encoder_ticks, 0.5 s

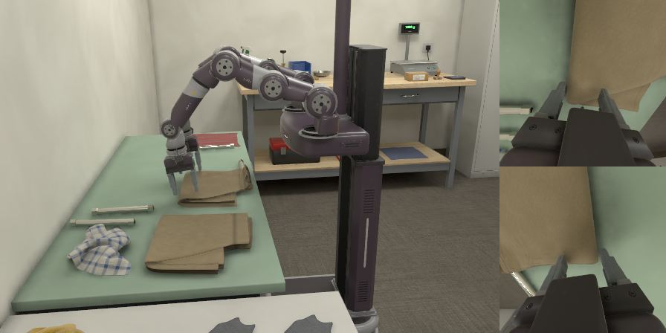R joints -14 68 -12 86 3 45 -76, 512 -65 197, -13 1 -99, 99 -3 -13, 64. L joints -5 71 -18 90 0 45 -87, 517 146 194, -14 1 -99, -99 4 14, 64. Torso joints 721. Base. Camera 387 1591 759, -6 -94 -32, -100 7 -2
1885,2826,1906,3027,2085,2558,1181,64,1988,2856,1842,3076,2050,2556,1059,64,721,0,0,2048

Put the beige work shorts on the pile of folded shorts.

1884,2853,1914,3005,2084,2548,1184,64,1987,2883,1850,3054,2051,2548,1057,64,721,0,0,2048
